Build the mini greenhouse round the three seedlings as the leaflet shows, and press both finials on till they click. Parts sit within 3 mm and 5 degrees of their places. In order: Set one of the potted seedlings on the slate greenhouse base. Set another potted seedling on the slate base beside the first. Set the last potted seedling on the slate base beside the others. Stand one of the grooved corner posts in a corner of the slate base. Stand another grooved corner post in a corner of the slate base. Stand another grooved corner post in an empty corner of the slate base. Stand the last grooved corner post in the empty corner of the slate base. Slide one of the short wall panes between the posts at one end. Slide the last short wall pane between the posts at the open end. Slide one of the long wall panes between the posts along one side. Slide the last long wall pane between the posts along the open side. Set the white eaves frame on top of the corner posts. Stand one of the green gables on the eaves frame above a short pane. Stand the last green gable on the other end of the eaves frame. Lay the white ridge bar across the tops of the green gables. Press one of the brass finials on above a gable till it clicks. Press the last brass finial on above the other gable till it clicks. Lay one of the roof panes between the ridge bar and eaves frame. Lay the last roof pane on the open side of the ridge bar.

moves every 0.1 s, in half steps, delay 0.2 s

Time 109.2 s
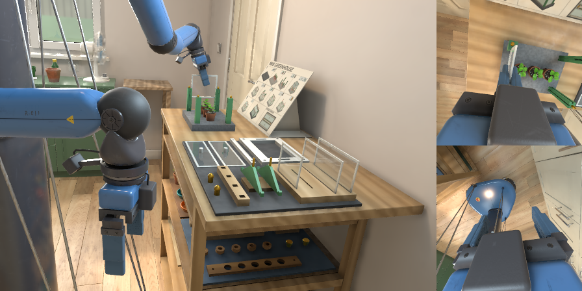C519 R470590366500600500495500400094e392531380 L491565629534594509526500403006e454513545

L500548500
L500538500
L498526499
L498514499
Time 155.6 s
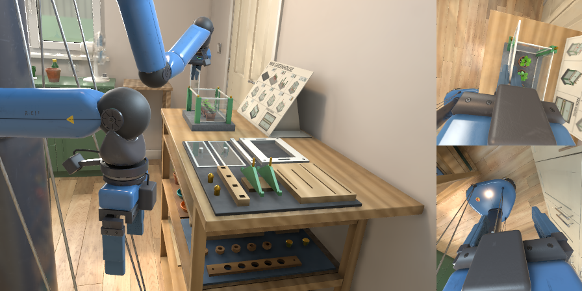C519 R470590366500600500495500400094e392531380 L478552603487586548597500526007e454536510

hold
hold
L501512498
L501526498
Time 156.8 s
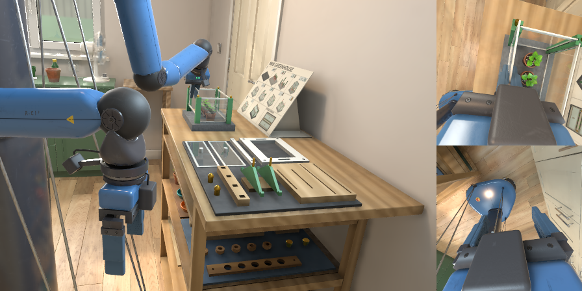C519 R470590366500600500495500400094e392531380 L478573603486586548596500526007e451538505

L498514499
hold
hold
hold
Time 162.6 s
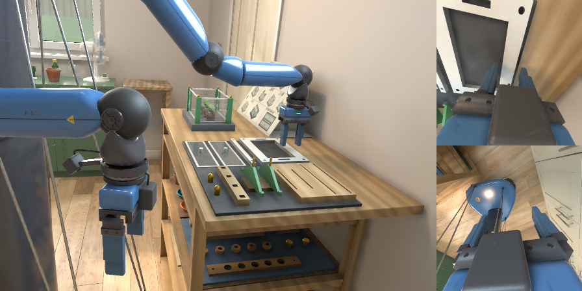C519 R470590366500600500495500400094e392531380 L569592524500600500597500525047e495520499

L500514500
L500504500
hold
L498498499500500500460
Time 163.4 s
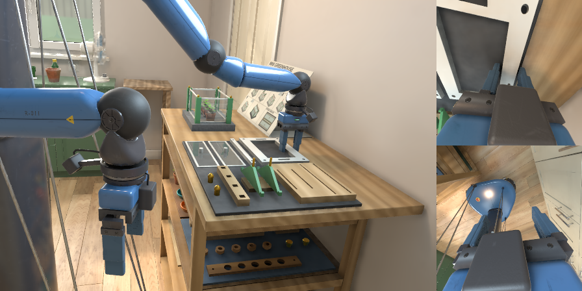C519 R470590366500600500495500400094e392531380 L569596524500600499597500525031e496520499

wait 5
L500486500
L500470500
L499450504
L496436507
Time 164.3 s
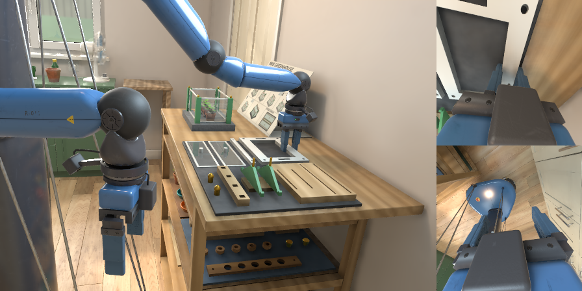C519 R470590366500600500495500400094e392531380 L569594524500600499597500525030e495521499

L493438520
L488448535
L484450552
L479448569
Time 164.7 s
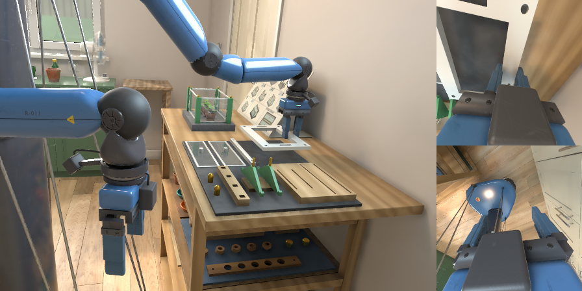C519 R470590366500600500495500400094e392531380 L568582527500600499597500525030e493521501

L475444580
L470442583
L466442584
L464444586
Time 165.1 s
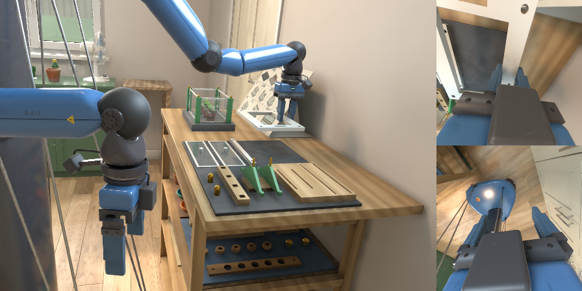C519 R470590366500600500495500400094e392531380 L564570543500600499597500525030e493519509

L462448586
L456452586
L449460585502500501500
L443468586
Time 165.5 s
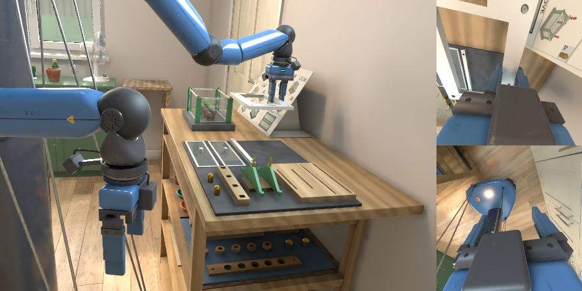C519 R470590366500600500495500400094e392531380 L556558562500600499597500525030e492514519

L436474582
L427480577
L422484573
L419486570
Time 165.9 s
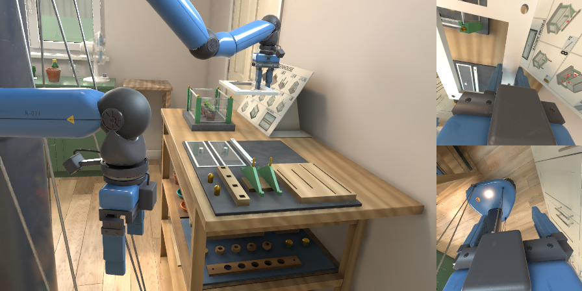C519 R470590366500600500495500400094e392531380 L543552581500600499597500525030e487512528

L418488566
L416490562
L423492555
L433494545
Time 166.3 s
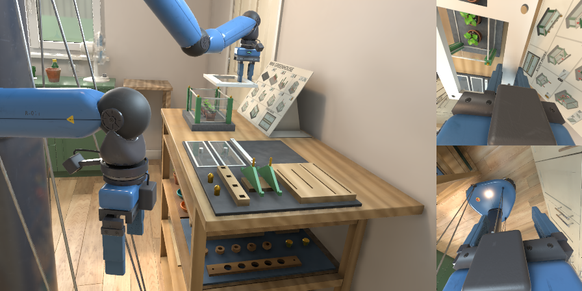C519 R470590366500600500495500400094e392531380 L526549597500600499597500525030e479511536

L451500534
L466510523
L481532513
L490548505
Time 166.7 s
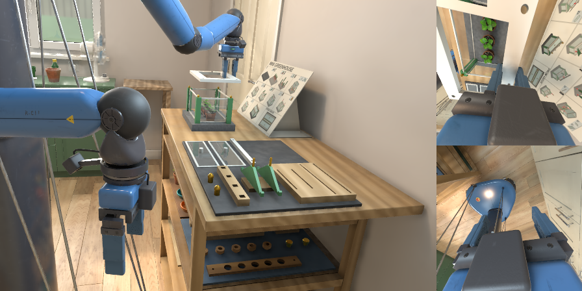C519 R470590366500600500495500400094e392531380 L513549607500600499597500525030e474510540

L496546502
L499532502501500498500
L500518500
L500506497
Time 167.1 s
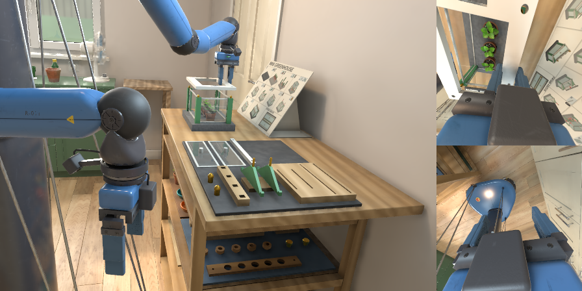C519 R470590366500600500495500400094e392531380 L511559608500600499597500525030e472512539

L500502497
hold
hold
hold
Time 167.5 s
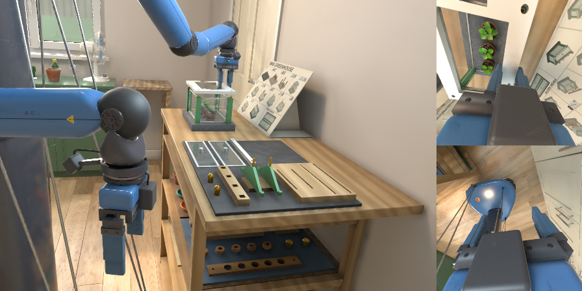C519 R470590366500600500495500400094e392531380 L511560608501600500597499525030e472513539

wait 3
L500500500500500503500
L499504502
L500508500499500502500
L498510499
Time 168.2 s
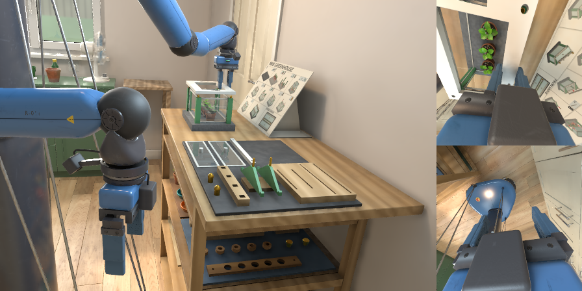C519 R470590366500600500495500400094e392531380 L511561608500600500597500525030e472512539

L498510499
L498510499
L500508500
L500508500
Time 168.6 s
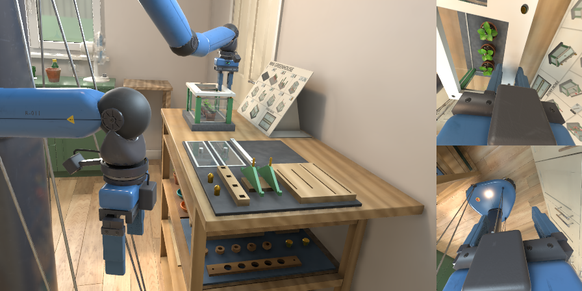C519 R470590366500600500495500400094e392531380 L511563608500600499597500525030e472512539

L500506500
L498502499
hold
hold
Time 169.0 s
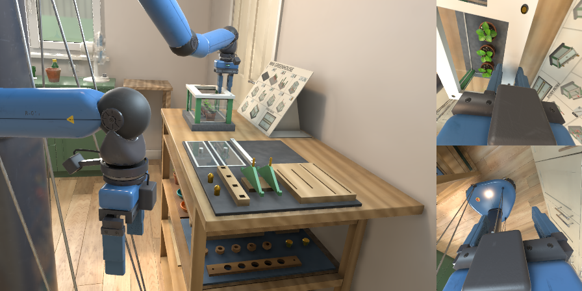C519 R470590366500600500495500400094e392531380 L511565608500600499597500525030e472512539

hold
L500500500500500500513
hold
hold
hold
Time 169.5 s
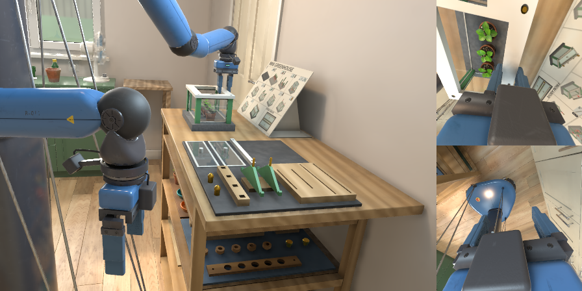C519 R470590366500600500495500400094e392531380 L511565608500600499597500525030e472512539

hold
hold
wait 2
L500488500
L500472500
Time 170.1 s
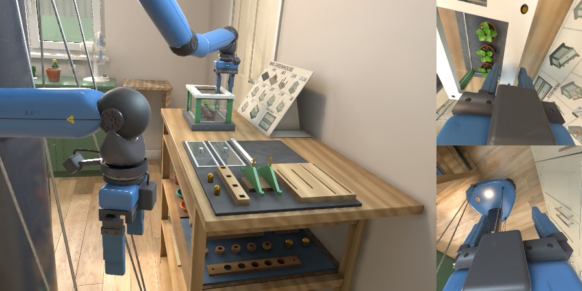C519 R470590366500600500495500400094e392531380 L511565608500600499597500525043e472512539

L503454497
L508446494500504500481
L522458484502512501500
L535476475502518501500
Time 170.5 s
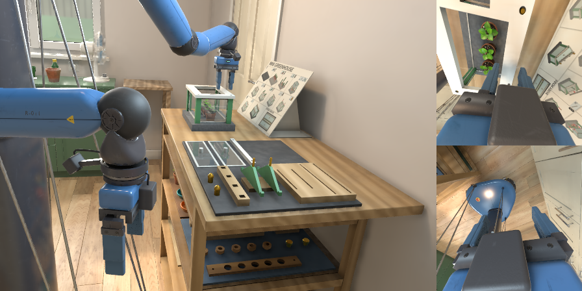C519 R470590366500600500495500400094e392531380 L511558608500600499597500525043e473512539

L549492466502526501500
L558500458504532501500
L564504452506534500500
L565504450503536500500
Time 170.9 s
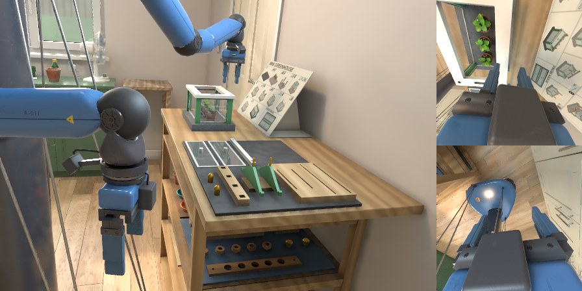C519 R470590366500600500495500400094e392531380 L520553601499600501600501509027e477513535

L564504452503536500500
L562504451504536498500
L561504449504536498500
L559504451504536498500
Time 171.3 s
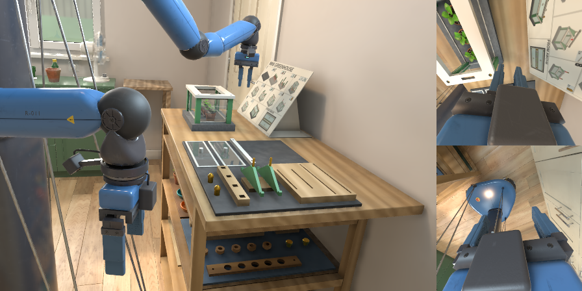C519 R470590366500600500495500400094e392531380 L534555590500600504598501481024e483515528

L558504450504536498500
L556504448504536498500
L556504448503536497500
L553504448503536497500
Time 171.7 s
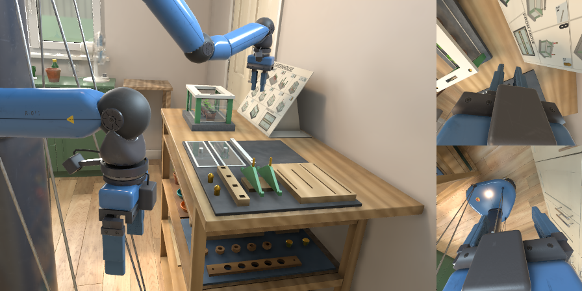C519 R470590366500600500495500400094e392531380 L546556579503600507589501455024e487516522

L549504447503536497500
L548504446503536497500
L545506446503536497500
L543506445503536497500
